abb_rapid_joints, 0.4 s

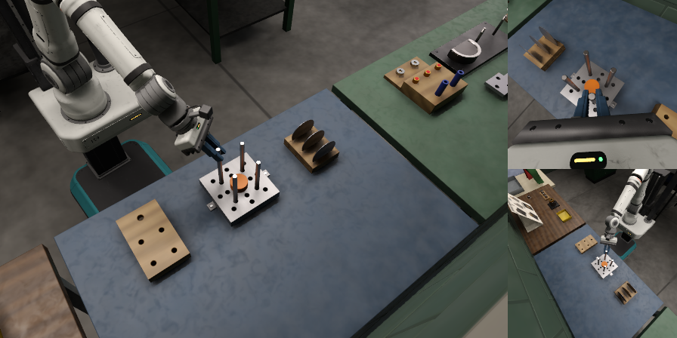R joints -10 13 113 39 24 122, 611 156 179, 49 35 -80, 58 -81 0, 12. Torso joints 455. Base. Camera 1067 -144 960, -39 37 -84, 65 76 2
MoveAbsJ [-10.0,13.2,113.2,39.1,24.3,122.3], vmax, fine, tool0;
g_MoveTo 12.1;
Set_torso [455.0];
Set_base [0.0,0.0,0.0];

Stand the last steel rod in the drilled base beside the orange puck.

MoveAbsJ [-10.0,14.6,114.6,43.5,22.2,117.6], vmax, fine, tool0;
g_MoveTo 0.5;
